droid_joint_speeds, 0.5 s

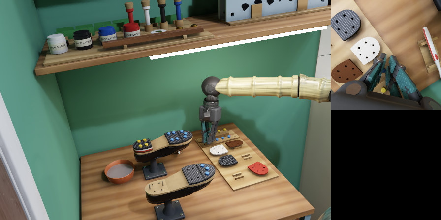R joints 108 19 75 75 -60 -84 -76, 837 40 49, -13 16 -98, 79 61 -1, 11. Torso joints 400. Base. Camera -200 464 792, 86 -20 -46, -28 -96 -10

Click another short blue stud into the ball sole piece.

[0.11, 0.06, 0.08, 0.32, 0.04, 0.01, 0.27, 1.00, 0.000, 0.000, 0.000, 0.000]
